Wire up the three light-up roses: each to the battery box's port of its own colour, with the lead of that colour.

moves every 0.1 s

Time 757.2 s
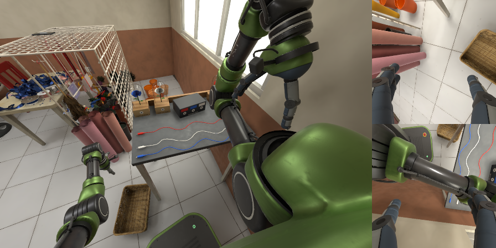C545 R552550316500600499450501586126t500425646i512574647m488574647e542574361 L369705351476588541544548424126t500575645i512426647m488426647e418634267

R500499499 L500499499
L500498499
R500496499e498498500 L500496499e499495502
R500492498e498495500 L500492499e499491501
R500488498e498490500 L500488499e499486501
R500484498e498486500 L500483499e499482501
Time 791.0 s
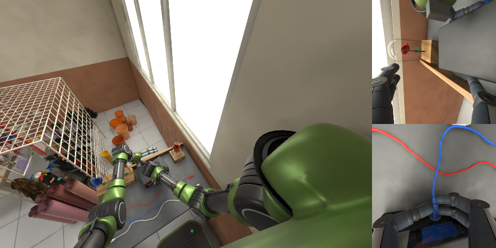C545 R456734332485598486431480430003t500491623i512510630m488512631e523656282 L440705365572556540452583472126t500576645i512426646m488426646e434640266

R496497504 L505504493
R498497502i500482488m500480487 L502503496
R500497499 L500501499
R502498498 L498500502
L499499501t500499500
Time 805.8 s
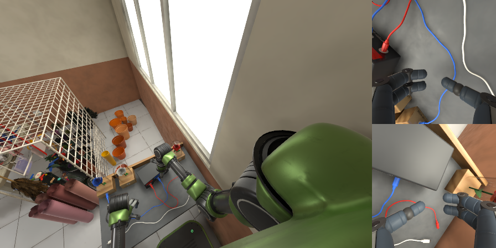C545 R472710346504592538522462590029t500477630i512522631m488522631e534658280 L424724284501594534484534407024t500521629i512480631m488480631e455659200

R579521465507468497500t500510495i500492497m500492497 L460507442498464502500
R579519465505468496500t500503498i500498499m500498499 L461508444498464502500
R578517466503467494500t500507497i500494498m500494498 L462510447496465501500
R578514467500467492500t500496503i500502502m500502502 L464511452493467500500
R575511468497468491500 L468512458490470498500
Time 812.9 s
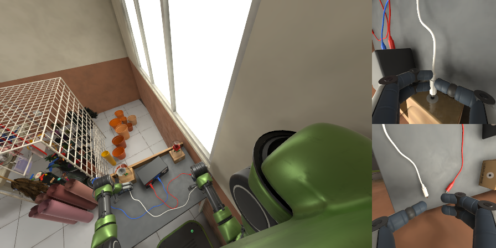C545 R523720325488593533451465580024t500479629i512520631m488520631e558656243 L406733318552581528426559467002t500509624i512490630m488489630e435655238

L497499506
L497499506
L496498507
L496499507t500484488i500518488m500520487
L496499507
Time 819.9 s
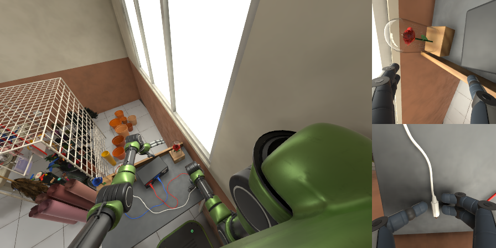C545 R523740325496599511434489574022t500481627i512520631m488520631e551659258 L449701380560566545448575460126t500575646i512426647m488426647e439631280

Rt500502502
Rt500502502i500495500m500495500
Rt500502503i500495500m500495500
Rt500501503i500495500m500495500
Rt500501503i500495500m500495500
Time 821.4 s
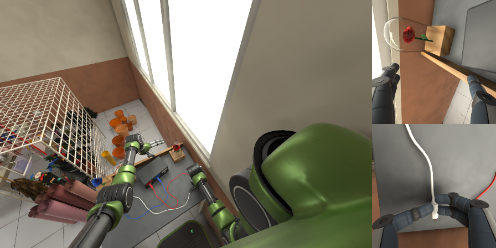C545 R522736325487597520429476567003t500491623i512509630m488511630e554658251 L449701379560566545448575460126t500575646i512426647m488426647e439631278

R472468502518461518500
R459472505512451515500
R449478509505445510500
R444485511501442505500
R441491512499441503500
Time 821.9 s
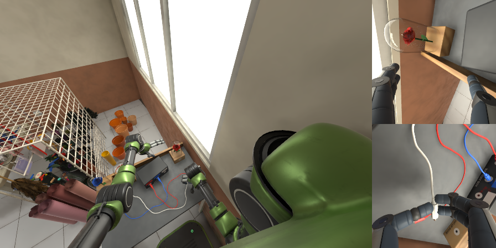C545 R503726328457590510410457505003t500491623i512509630m488511630e557657249 L449701380560566545448575460126t500575646i512426647m488426647e439631279

R439494513498441502500
R437500515498441502500
R435509518498443502500
R440517521498452502500
R450520522499466501500
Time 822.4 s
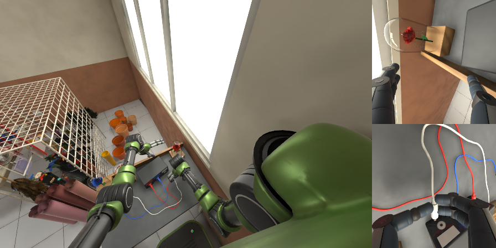C545 R478729334461588474432453443003t500491623i512509630m488511630e544660270 L449701379560566545448575460126t500575646i512426647m488426647e439631278

R466517518499480501500
R481510511
hold
hold
hold
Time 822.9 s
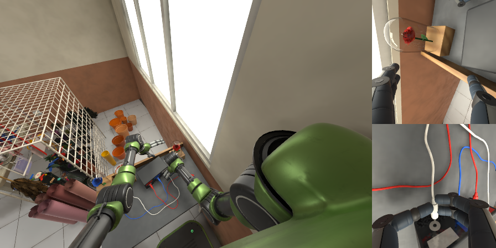C545 R472733338464588469440453435003t500491623i512509630m488511630e536659279 L449701379560566545448575460126t500575646i512426647m488426647e439631278

hold
R498500501500501499500 L502504497
R496500503499500498500 L504509495499501500500
R495500504499500498500 L505512493
R495499505 L505512494
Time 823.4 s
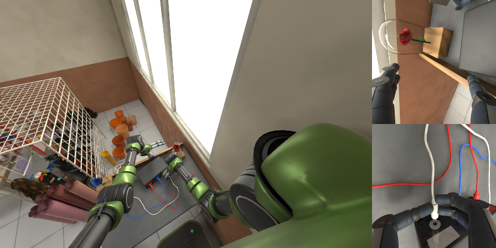C545 R471733339466588468439453436003t500491623i512509630m488511630e535658280 L450704378561566544447575460126t500575646i512426647m488426647e440631278

R495499505500500499500 L504508494
R495499505 L504505495
R494499505 L504502495
R494499505 L505502494
R494499505 L505503493
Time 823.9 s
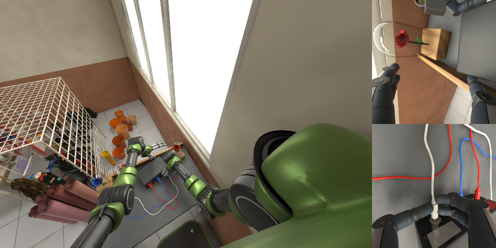C545 R469733341466588468439453436003t500491623i512509630m488511630e532657283 L451706377560567544447575460126t500575646i512426647m488426647e440632277

R494498506 L506504492
R493497507 L507504491
R493497508 L508505490
R492497509 L509506489
R492496509 L509507488
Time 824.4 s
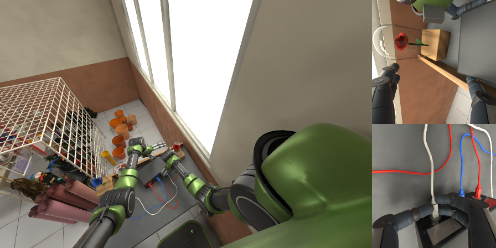C545 R467733342467588467439453436003t500491623i512509630m488512631e531657285 L452706377560567545444574463126t500574646i512426647m488426647e441634275

R495497506 L507507488t500501499
Lt500501499
R498497503 L505505491t500502499
R500497501 L502503494t500502499
R502498499 L499502497
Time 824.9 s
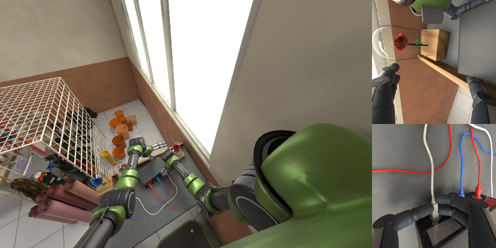C545 R467733342466589468439454436003t500491623i512509630m488512631e531657285 L452706377560567544443574464126t500574646i512426647m488426647e442634275

R504498497t500516489i500482488m500479486 L497500499
Lt500503499
L499499498
hold
hold
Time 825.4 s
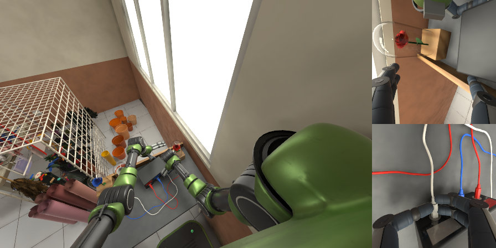C545 R468733342466589468439454436003t500491624i512509630m488511631e531657284 L451706377561566544446575461126t500576645i512426647m488426647e441632277

L500499498t500502499
hold
Lt500501499
hold
Rt500515490i500485490m500482488 Lt500491501i500509500m500509500
Rt500505498i500495496m500492494 L499498499t500486501i500512500m500512500
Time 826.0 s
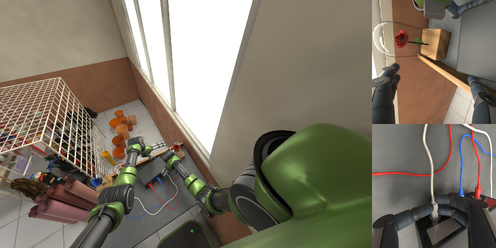C545 R468733342466589468439453436003t500491624i512509630m488511631e531657284 L451706377561566544447575460126t500575645i512428647m488428647e440632277

Rt500493504i500507500m500504498 L499496500t500487501i500510499m500510499
Rt500488505i500511500m500508499 L499494501t500488500i500509499m500509499
R501497498t500487505i500512501m500509499 L499491501t500489499i500510499m500510499
R502494497t500492503i500507501m500507501 L498488501t500489500i500511500m500511500
R505487495500502500500t500498501m500503501 L499481501499497499500t500496500i500503500m500503500
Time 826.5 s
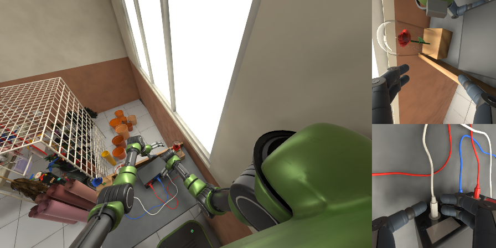C545 R468732342466588468439453436025t500478629i512520630m488520630e531657284 L451704378561566544447575460091t500554645i512446647m488446647e440631278

R510479492499506500500 L500472501497493497500t500481500i500515501m500515501
R516476490499514500500 L503466502493484493500t500498500i500501500m500501500
R522478491498525500500m500499500 L506466503487472488500t500482499i500515500m500515500
R526484493497534499500 L509470503481461484500t500505499i500498499m500498499
R527489496496540499500 L510475504478455482500t500505500
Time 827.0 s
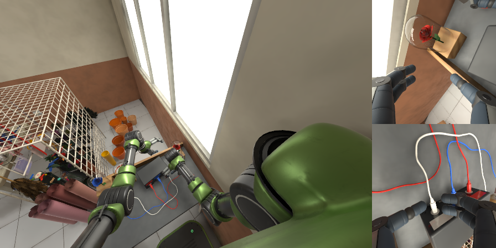C545 R474725339460588475426453453025t500479630i512520630m488520631e538659278 L452693380555566551469573439065t500540645i512458647m488457647e440633277

R527494498496543498500 L511480504476452481500t500509500
R527498499496544498500 L511484504476451481500
R526500500496544498500 L512486504475451481500i500499500m500499500
R526502500496545498500 L512488504475451480500
R526503500496545498500 L512489504475451480500
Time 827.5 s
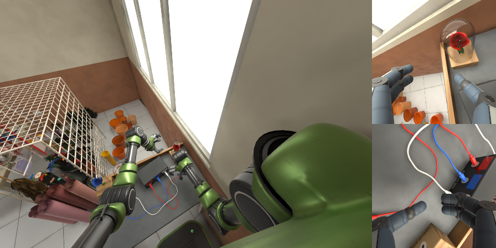C545 R485724340453588498412453506025t500479630i512520630m488520631e544660271 L456686383535572560537548420079t500549645i512452646m488452646e442632277

R526503501496545498500 L512490503475452480500
R525504501496545498500 L513491503475452481500
R524504502496545498500 L513492503475452481500
R524505502496545497500 L513492504475451480500
R524505502496545497500 L512493504475451480500
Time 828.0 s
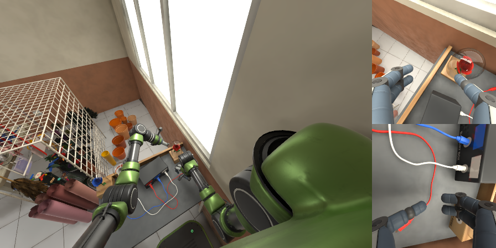C545 R495725341462590521432457560025t500479630i512520630m488520631e547660266 L460683385518585550589508455079t500549645i512452646m488452646e444631278

R524506502496544497500 L513494504475451480500
R524507502496544497500 L513496504476451480500
R524507503495544497500 L512497504476451480500
R524506503494543496500 L511499504476451480500
R523506504492542494500 L511503504475452479500
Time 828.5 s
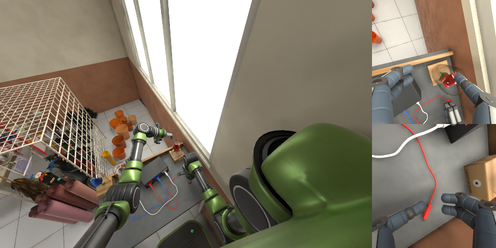C545 R505728343483593532478464591025t500479630i512520630m488520631e547660264 L465682387515594530594477525079t500549645i512452646m488452646e446631279

R523505505488540493500 L510507503476453479500
R520506505486534492500 L509514503479458481500
R516510504485525493500 L506522501484468486500
R510510502488516494500 L504523500489479491500
L502516499
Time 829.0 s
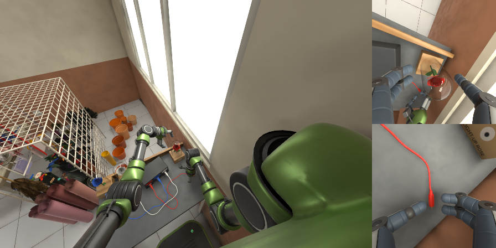C545 R513732345504598518517481597025t500479630i512520630m488520631e544660272 L469688388527595514561472575079t500549645i512452646m488452646e447629281

L500507498498495498500
hold
hold
hold
hold
